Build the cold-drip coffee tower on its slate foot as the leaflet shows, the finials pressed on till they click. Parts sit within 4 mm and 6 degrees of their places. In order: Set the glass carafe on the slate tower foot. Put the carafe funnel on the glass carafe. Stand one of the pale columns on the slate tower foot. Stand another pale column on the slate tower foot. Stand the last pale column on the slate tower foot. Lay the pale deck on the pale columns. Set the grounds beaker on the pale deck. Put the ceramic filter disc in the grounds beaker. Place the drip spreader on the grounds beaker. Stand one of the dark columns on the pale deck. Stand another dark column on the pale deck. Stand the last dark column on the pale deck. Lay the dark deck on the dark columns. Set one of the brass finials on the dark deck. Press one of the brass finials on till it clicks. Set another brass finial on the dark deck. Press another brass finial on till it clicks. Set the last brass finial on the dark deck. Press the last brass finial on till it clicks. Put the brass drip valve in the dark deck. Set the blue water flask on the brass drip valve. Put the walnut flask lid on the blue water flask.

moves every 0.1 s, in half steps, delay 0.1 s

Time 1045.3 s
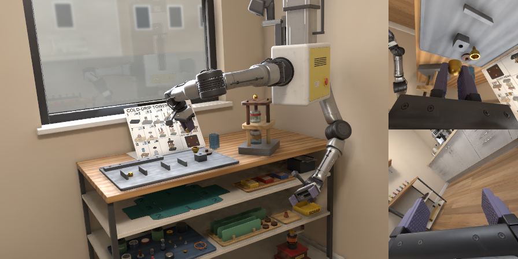C512 R608667631443495418429552546094e678613709 L492590676532591526437500578020e514531592

L568470536500538500500
L566468537500538500500
L566468537500538500500
L566468537499538498500
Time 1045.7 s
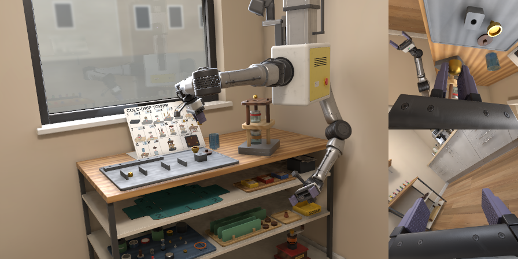C512 R608667630443495418429552546094e678613709 L506583683538591516462500592020e509530598

L566468537501538497500
L566468537502538499500e468486553
L566468537500538500500e466480563
L565468535500538500500e467478569
